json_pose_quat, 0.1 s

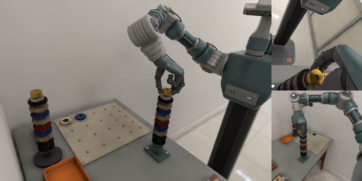R 474 -107 285, -1 -1 -100, -85 53 1, 26, tips 15 25 124, 24 66 125, 6 66 125, -10 43 56, -22 42 51. Base. Camera 922 235 535, -60 -68 -43, -77 64 8
{"arm": {"position": [0.474, -0.107, 0.285], "rotation": [0.007, 0.483, -0.876, 0.000], "gripper": 0.026, "thumb": [0.015, 0.025, 0.124], "index": [0.024, 0.066, 0.125], "middle": [0.006, 0.066, 0.125], "ring": [-0.010, 0.043, 0.056], "little": [-0.022, 0.042, 0.051]}, "base": [0.000, 0.000, 0.000]}

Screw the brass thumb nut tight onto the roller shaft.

{"arm": {"position": [0.474, -0.106, 0.285], "rotation": [0.005, 0.273, -0.962, 0.001], "gripper": 0.011, "thumb": [0.017, 0.042, 0.119], "index": [0.023, 0.058, 0.123], "middle": [0.006, 0.059, 0.122], "ring": [-0.010, 0.043, 0.055]}}
